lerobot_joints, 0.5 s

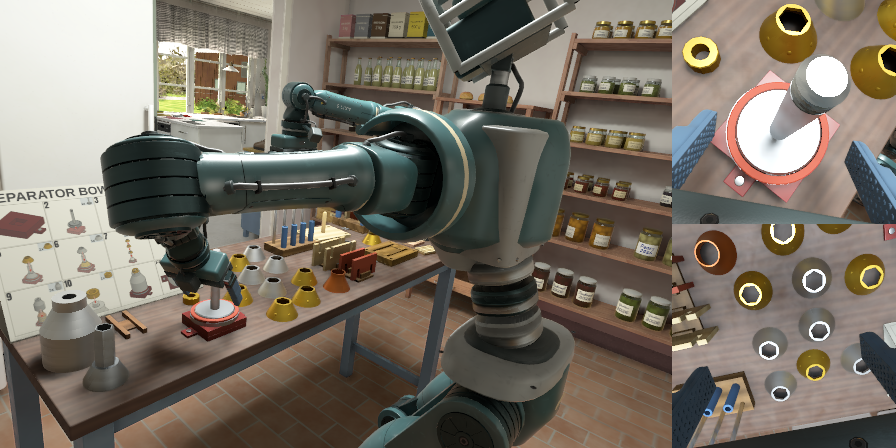R joints 98 10 -85 79 -83 98 -110, 477 11 256, 0 0 -100, 0 100 0, 110. L joints 96 80 -121 115 -75 37 -43, 404 276 79, 26 -52 -82, -89 -45 0, 98. Torso joints 350. Base. Camera -257 727 470, 61 -74 -28, -75 -65 10
{"right_j1.pos": 98.1, "right_j2.pos": 9.5, "right_j3.pos": -85.0, "right_j4.pos": 78.7, "right_j5.pos": -83.4, "right_j6.pos": 97.7, "right_j7.pos": -110.1, "right_grip.pos": 100, "left_j1.pos": 95.5, "left_j2.pos": 80.4, "left_j3.pos": -121.2, "left_j4.pos": 115.3, "left_j5.pos": -75.2, "left_j6.pos": 37.0, "left_j7.pos": -42.8, "left_grip.pos": 89, "t1.pos": 350.2, "forward.pos": 0.0, "left.pos": 0.0, "turn_left.pos": 0.0}

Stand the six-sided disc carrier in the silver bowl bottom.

{"right_j1.pos": 98.1, "right_j2.pos": 9.6, "right_j3.pos": -85.0, "right_j4.pos": 78.7, "right_j5.pos": -83.4, "right_j6.pos": 97.7, "right_j7.pos": -110.0, "right_grip.pos": 100, "left_j1.pos": 97.6, "left_j2.pos": 88.9, "left_j3.pos": -113.6, "left_j4.pos": 99.3, "left_j5.pos": -56.4, "left_j6.pos": 64.2, "left_j7.pos": -79.5, "left_grip.pos": 48, "t1.pos": 350.2, "forward.pos": -0.3, "left.pos": 0.1, "turn_left.pos": 0.0}
